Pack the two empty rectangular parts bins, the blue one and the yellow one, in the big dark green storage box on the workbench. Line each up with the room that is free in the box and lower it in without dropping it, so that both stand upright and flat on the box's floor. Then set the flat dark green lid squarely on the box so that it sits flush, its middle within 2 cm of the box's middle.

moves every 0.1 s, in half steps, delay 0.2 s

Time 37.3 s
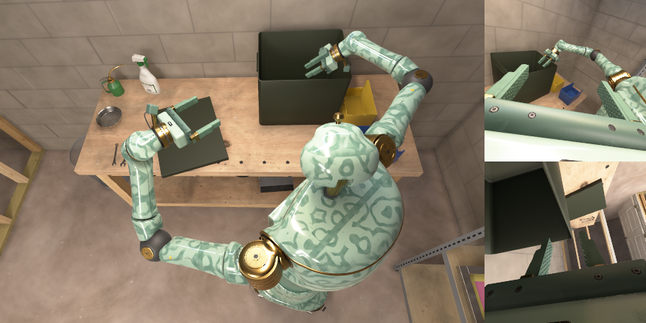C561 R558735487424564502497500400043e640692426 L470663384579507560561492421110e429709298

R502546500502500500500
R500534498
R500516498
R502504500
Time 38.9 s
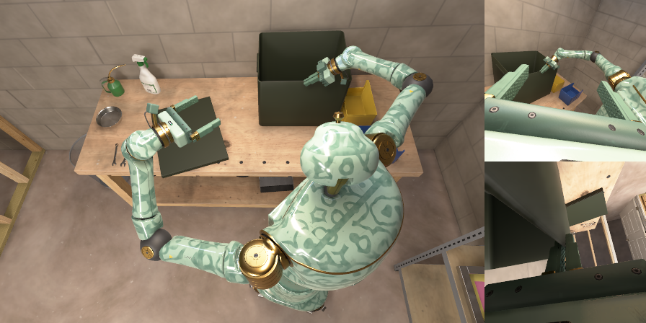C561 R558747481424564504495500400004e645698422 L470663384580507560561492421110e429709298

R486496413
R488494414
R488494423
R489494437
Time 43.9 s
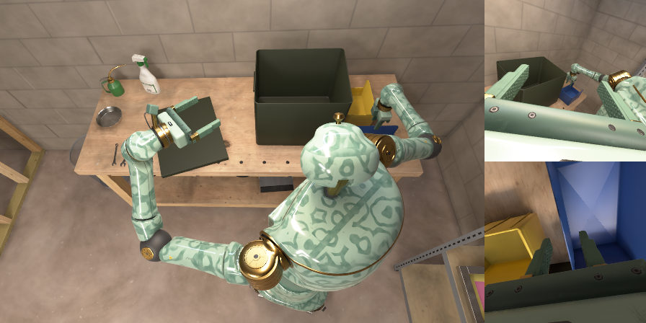C561 R646798459500600500499500400044e656735389 L470663384579507560561492421110e429709298

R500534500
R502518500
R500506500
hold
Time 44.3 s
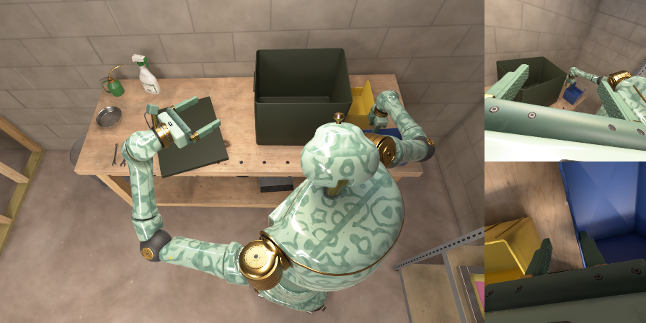C561 R646806459501600500500500400044e653738389 L470663384579507560561492421110e429709297

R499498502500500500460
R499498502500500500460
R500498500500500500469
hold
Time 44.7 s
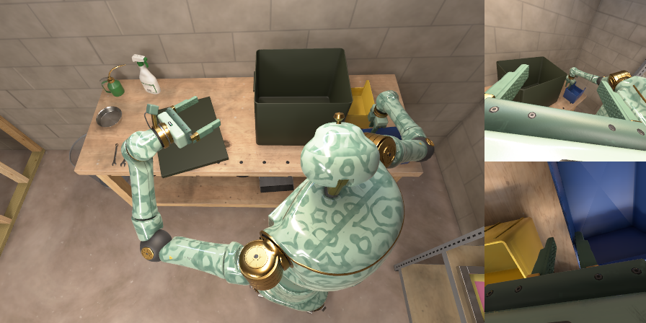C561 R645806459500600500500500400003e653739389 L470663384579507560561492421110e429709297

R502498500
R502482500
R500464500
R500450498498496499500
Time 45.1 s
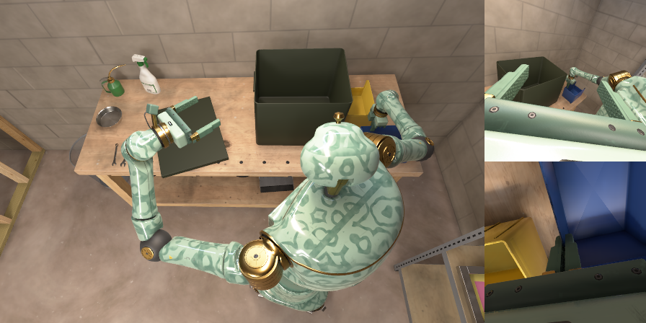C561 R646805459500600500500500400003e654738389 L470663384579507560561492421110e429709298

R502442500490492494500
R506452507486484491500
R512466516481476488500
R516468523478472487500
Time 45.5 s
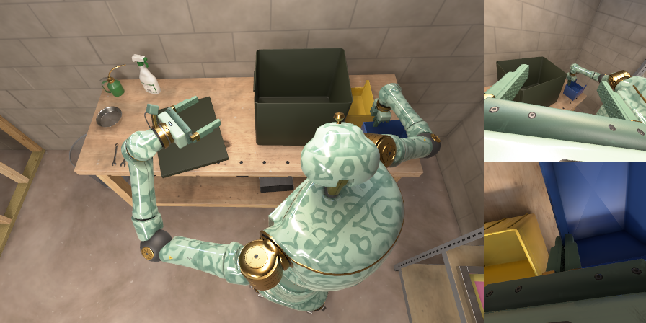C561 R646795459503600495506494400003e656731392 L470663384579507560561492421110e429709297

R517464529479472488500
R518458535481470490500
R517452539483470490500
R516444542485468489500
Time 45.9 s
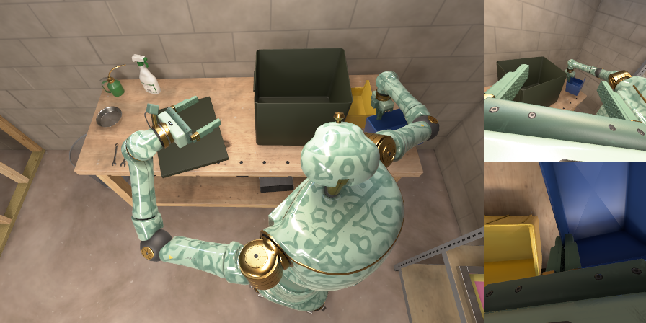C561 R650788466514597482527479406003e653722405 L470663384579507560561492421110e429709297

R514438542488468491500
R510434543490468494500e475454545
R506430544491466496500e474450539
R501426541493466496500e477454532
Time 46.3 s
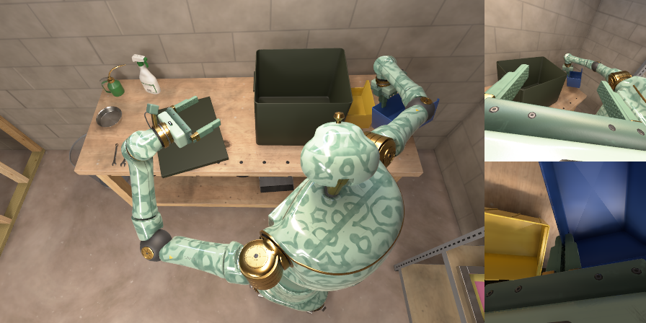C561 R652776476524595478548469418003e648712417 L470663384579507560561492421110e429709298

R496420538497468495500e481476523
R488420536497468497500
R479416536498468499500
R469410536500466500500
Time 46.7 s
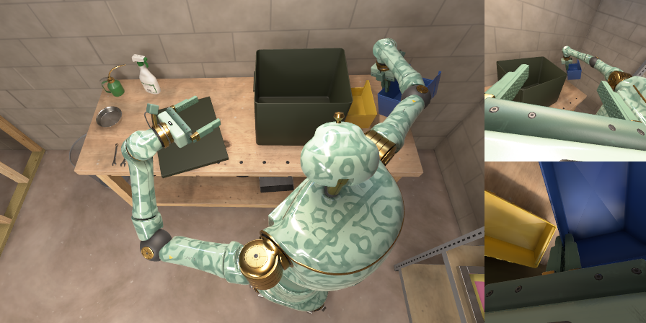C561 R651760485531593482567465435003e643706423 L470663384579507560561492421110e429709297

R459410534500466502500
R452412532502468501500e470486523
R447412529504468501500e474474522
R443418521505472503500e476470522
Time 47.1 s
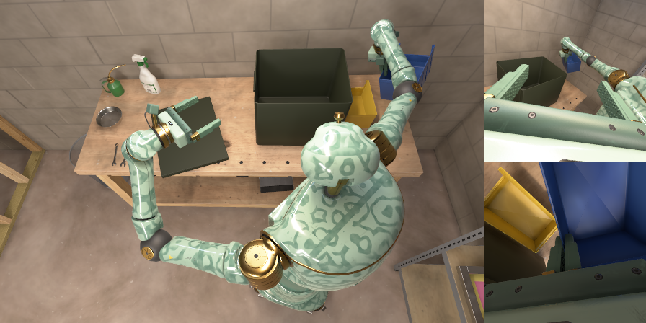C561 R642740493534594491582466454003e637705428 L470663384579507560561492421110e429709297

R439428518503476505500e477464518
R434432515503478505500e479458515
R427434513503478505500e478454513 Le500498498
R420436510505478505500e474454512 Le499498496
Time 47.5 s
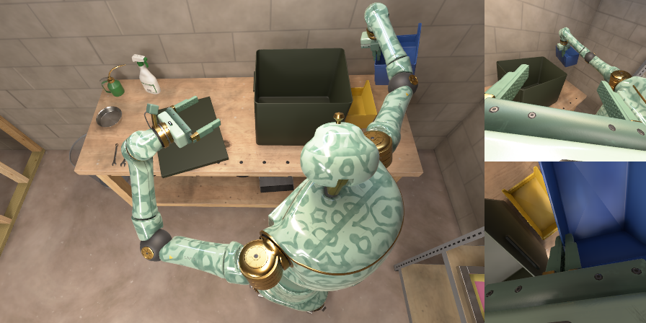C561 R629724497531595500591470471003e632697432 L470663384579507560561492421110e429709298

R414440508505480505500e469458515
R405444506503482505500e460458515
R402452502501484506500e458456512
R400460501502486508500e457456510
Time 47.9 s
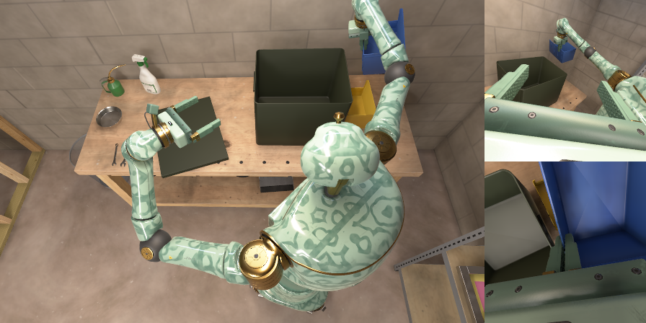C561 R610711499525597506596476485003e625687435 L470663384579507560561492421110e429709297

R397468499502488508500e453458509
R394478496500490510500e449462510
R394488494498492511500e446472508
R396500493497496513500e446482508
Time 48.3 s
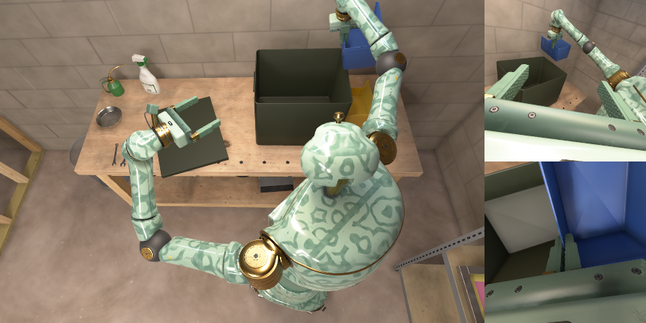C561 R587705498517598507598483495003e614678437 L470663384579507560561492421110e429709297

R402518492495498515500
R418532492493502516500
R449538493493504514500
R474534496496504509500
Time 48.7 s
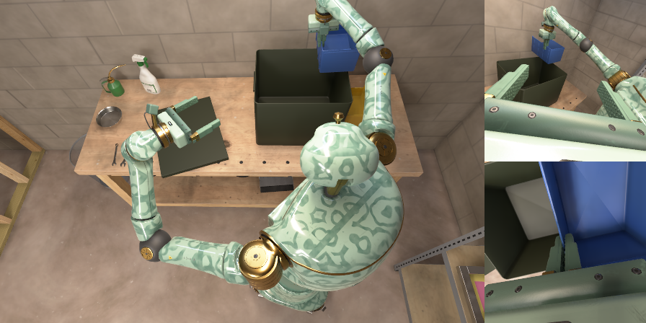C561 R566709496505600503600495497003e604677439 L470663384579507560561492421110e429709297

R493516497499502504500
hold
hold
hold
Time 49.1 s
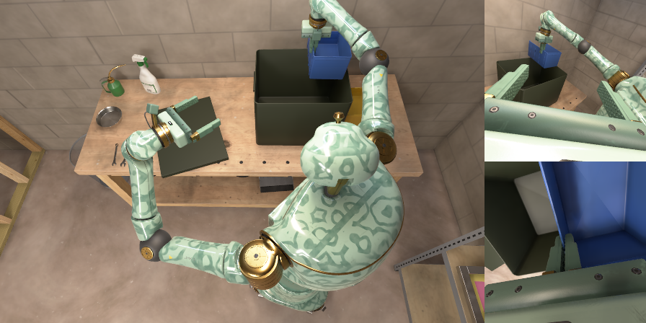C561 R562714496499600500600501495003e604680440 L470663384579507560561492421110e429709297

R501498498501500498500
R501500498
R495510497
R489524496501498496500
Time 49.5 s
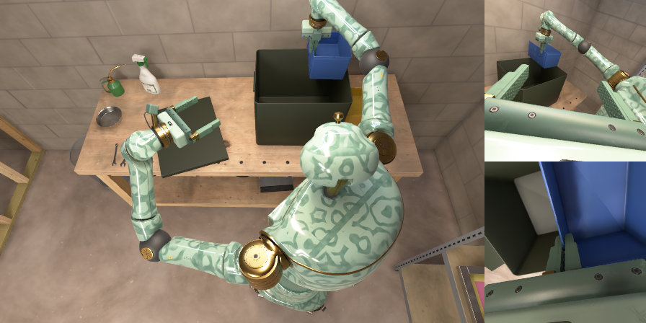C561 R562714496499600500600501495003e604680440 L470663384579507560561492421110e429709297

R489550496
R491574496
R498594499
R504606501
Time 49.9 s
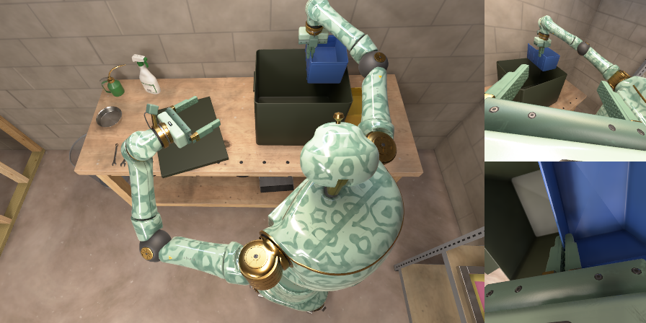C561 R559724495502600502600498496003e605685440 L470663383579507560561492421110e429709297

R505610503
R505614503
R502612501
R504606499
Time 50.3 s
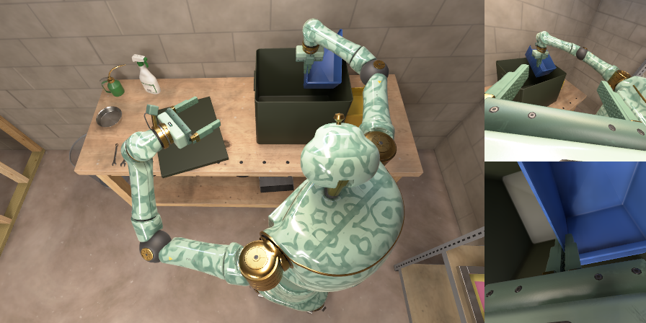C561 R560748495501600502600499496003e608695440 L470663383579507560561492421110e429709297

R504606499
R504608499
R504610501
R501602504501500498500
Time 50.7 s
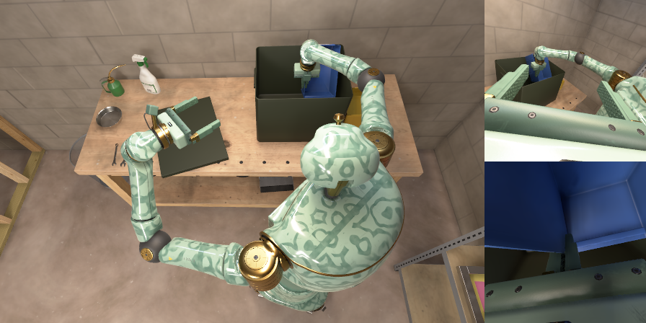C561 R560772494500600500600500496003e606705440 L470663383579507560561492421110e429709297

R500600500
R500596498
R500578498
R500556502
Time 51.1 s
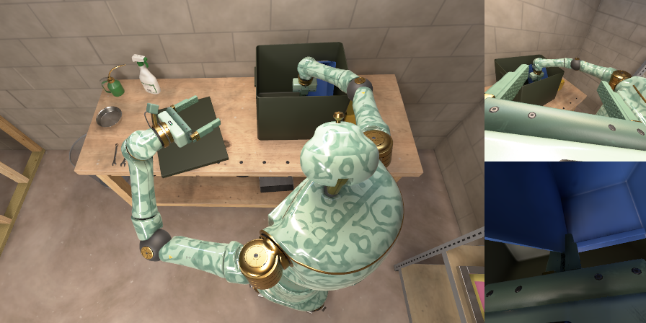C561 R560795495500600499600500496003e599716439 L470663384579507560561492421110e429709297

R502536501
R502522500
R500510500
hold
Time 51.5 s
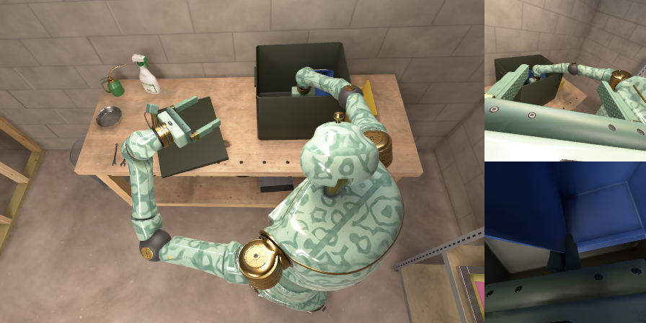C561 R560804495500600500600500496003e595721438 L470663383579507560561492421110e429709297

hold
R502496500
R501484498e513482505
R501466496
